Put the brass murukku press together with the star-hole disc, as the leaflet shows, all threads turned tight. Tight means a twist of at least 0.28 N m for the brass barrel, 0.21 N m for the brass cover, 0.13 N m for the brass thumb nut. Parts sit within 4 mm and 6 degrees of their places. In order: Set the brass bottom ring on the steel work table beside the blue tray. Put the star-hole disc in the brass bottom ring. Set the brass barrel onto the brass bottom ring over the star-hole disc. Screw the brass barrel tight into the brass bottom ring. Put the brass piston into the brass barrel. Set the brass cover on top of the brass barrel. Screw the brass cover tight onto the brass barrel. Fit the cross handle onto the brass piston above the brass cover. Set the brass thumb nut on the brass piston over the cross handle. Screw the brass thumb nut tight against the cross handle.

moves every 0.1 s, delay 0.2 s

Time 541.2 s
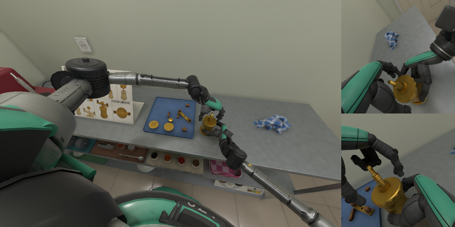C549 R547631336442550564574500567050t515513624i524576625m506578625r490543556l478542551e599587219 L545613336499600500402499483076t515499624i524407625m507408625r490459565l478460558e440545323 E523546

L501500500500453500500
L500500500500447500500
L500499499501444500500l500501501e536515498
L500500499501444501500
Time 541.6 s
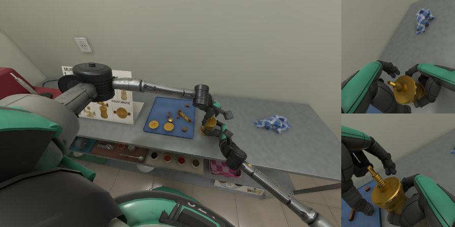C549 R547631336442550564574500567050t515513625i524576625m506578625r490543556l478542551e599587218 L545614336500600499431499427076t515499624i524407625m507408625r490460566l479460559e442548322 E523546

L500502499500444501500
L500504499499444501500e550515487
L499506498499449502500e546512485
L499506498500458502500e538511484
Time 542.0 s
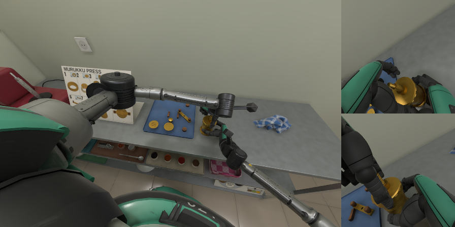C549 R547630336442550564574500567050t515513625i524576625m506578625r490543556l478542551e599587218 L545613336501600500505500400076t515499624i524407625m507408625r490460566l478461560e458554320 E523546

L499505498500474501500e523508489
hold
hold
L500500499
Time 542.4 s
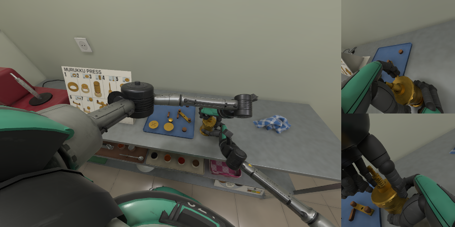C549 R547631336442550564574500567050t515513625i524576625m506578625r490543556l478542551e599587219 L545616336501600501553500415076t515499624i524407625m507408625r490460566l478461560e473559315 E523546

Lt500498500i500503500m500502500
Lt500492500i500509500m500508500
Lt500488500i500513500m500512500
Lt500501500i500513500m500512500
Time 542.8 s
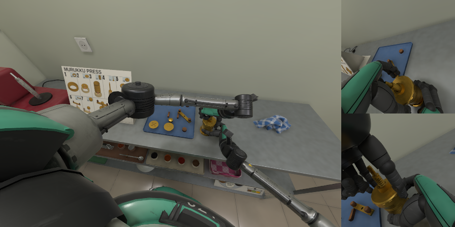C549 R547631336442550564574500567050t515513625i524576625m506578625r490543556l478542551e599587218 L545616336500600500553500415074t515498624i524409625m507409625r490460566l478461560e473559315 E523546

L499499500500499500500t500499500i500503500m500504500
Lt501492500m500499500r500500499l500500499
Lt501484500i499502500m500500499r500500497l501500497
Lt501481500i499505500m499503499
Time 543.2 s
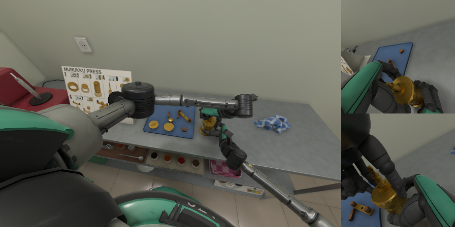C549 R547631336442550564574500567050t515513625i524576625m506578625r490543556l478542551e599587218 L545616336500600500553500415064t515497624i524418625m507418626r490460566l478461560e473559315 E523546

Lt501483500i499506500m499505499r500500497l501499497
L499500501t501484499i499509499m500507499r500500497l501499497
Rt504538490 L499501501500502500500
L499501501500512500500t501484499r500500497l500500498
L500501501500525500500i499507500m500505499l500500498
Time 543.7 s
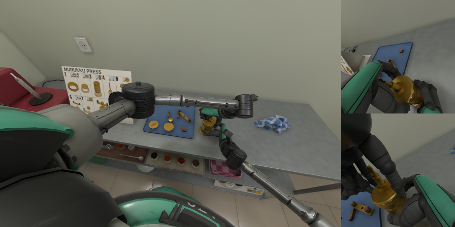C549 R547631336442550564574500567050t515513625i524576625m506578625r490543556l478542551e599587219 L545616335500600500553500415062t515493625i524416625m506417625r490460562l479460556e473559315 E523546

L500501501500540500500t500483499r500499497l500500498
L499501501500550500500e458485515
L499501501501555500500r500499498l500499499
L499500501500556500500
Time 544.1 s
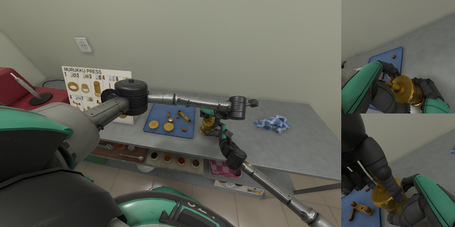C549 R547631336442550564574500567050t515513625i524576625m506578625r490543556l478542551e599587219 L545616336500600500522500403062t515494624i523417625m506417625r490460559l479460553e466558318 E523546

L499500501500556499500e456484506
L499500501500556499500t499484499i500509499r499499499l500499499
L499500501500551499500
L500500500500546499500e486480503
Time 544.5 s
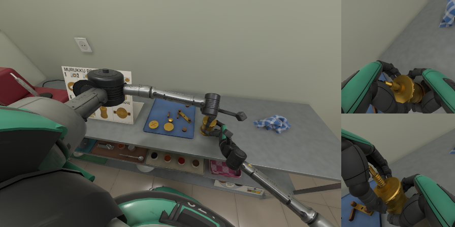C549 R547631336442550564574500567050t515513625i524576625m506578625r490543556l478542551e599587219 L545616335499600500446500416062t516493624i524416626m506417625r490459557l479459552e448551322 E523546

L500500501500542499500
L499499501500539500500
L499499501500537500500
L500499501500537499500t498486499m500508499r500499499
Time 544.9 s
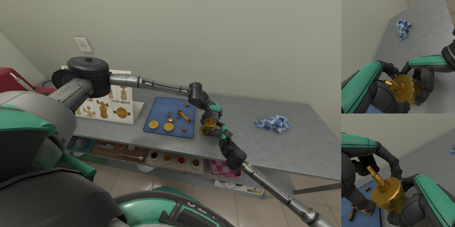C549 R547631336442550564574500567050t515512625i524576625m506578625r490543556l478542551e599587218 L545616335499600500405499469062t516492624i524416625m506416625r490458556l478459551e441543323 E523546

L500499501500539499500e512522497
L499499500499542499500e520528495
L499500500499546500500
L499500499500551500500
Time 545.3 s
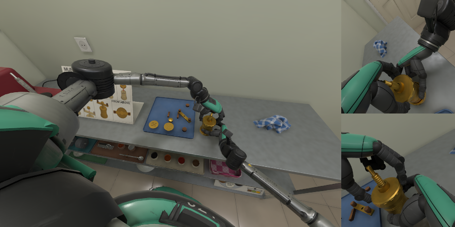C549 R547630336442550564574500567050t516512625i524576625m506578625r490543556l478542551e599587219 L545616336500600501403499522061t516492624i524415625m507416625r490457556l478459551e444547323 E523546

L500500499500551500500
L500500499500546500500
L499499499500533500500
L499499500500516500500
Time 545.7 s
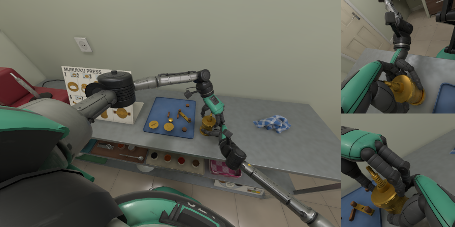C549 R547631336442550564574500567050t515512625i524576625m506578625r490543556l478542551e599587219 L545617335500600500439500579061t514492624i524415625m507415625r490457556l478459551e460553320 E523546

L499499500500505501500
Lt502486500
hold
Lt501493500i499505500m500504500
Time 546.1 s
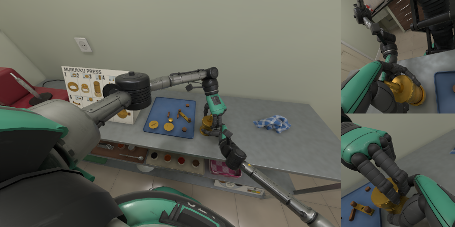C549 R547631336442550564574500567050t515512625i524576625m506578625r490543556l478542551e599587219 L545617335500600500466500594061t513492624i524415625m506415625r490457556l478459551e471553318 E523546

L499499500t500500499i500499500m500500501
L499498500t500501500m500499500
Lt500502500i500499500m500499500
L500496500500492500500t500502500i500499500m500499499e489496505
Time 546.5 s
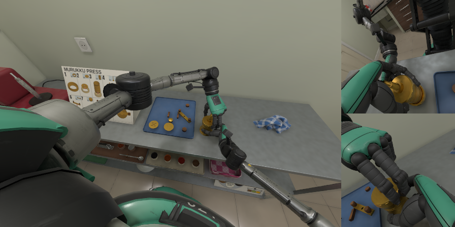C549 R547631336442550564574500567050t515512625i524576625m506578625r490543556l478542551e599587219 L545616335500600500466500594064t513493624i524414625m506414626r490457556l478459551e471553317 E523546

L500493500500479500500t500503500i500498500m500498499
L499493501500465500500t501505500i500494500m500494499r500501504l500500502
L499494501500453500500m500495500l500501503
L500496500500449500500i500497500r500502507l501502506e447496505
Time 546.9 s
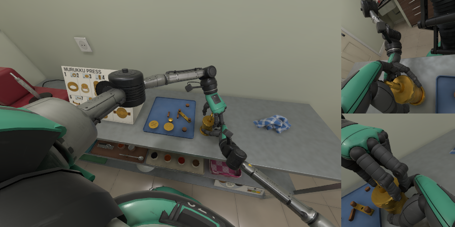C549 R547630336442550564574500567050t515512625i524576625m506578625r490543556l478542551e599587218 L545614336499600500449499586069t513495624i524412625m506411625r490457556l478459551e466552319 E523546

L500497499499450499500t501501500e456489504
L501499499500453499500r500500503l500500503
L500500499500456499500m500501500r500500502l500500502
L500499499500460499500r500500502l500500502e485490500
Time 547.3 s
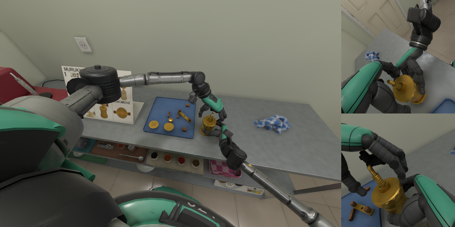C549 R547630336442550564574500567050t515512625i524576625m506578625r490543556l478542551e599587218 L545613336499600500405499532077t514499624i524407625m506407625r490459563l479461557e446550322 E523546

L500500499499461500500
L500500499499460500500r500500502
L500500499500459500500
Rt502538490i498481496 L500500500500455500500
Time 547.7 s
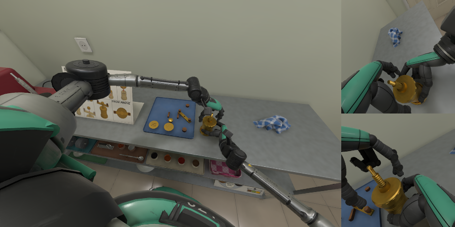C549 R547631336442550564574500567050t515512625i524576625m506578625r490543556l478542551e599587218 L545614336499600500403499474076t514499624i524407625m506408625r490459565l478460559e440546322 E523546

L501500500500449500500
L501500500501445500500
L501499499501444501500e542515496
L500501499500444501500
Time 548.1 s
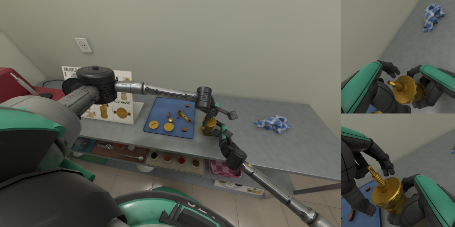C549 R547631336442550564574500567050t515513625i524576625m506578625r490543556l478542551e599587218 L545614335500600499441499419076t514499624i524407625m506408625r490459566l478460559e444550322 E523546

L500503499500444501500e550514489
L500506498500447501500
L500506498500454502500
L499506498499467502500
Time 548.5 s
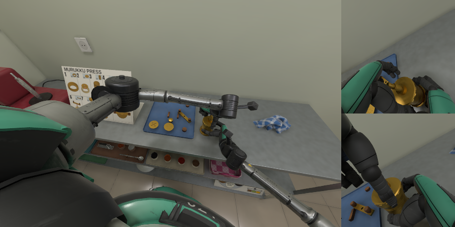C549 R547631336442550564574500567050t515513625i524576625m506578625r490543556l478542551e599587218 L545614336501600500517500401076t514499624i524407625m506408625r490459566l478460559e461556319 E523546

L499503498499484501500
hold
hold
hold
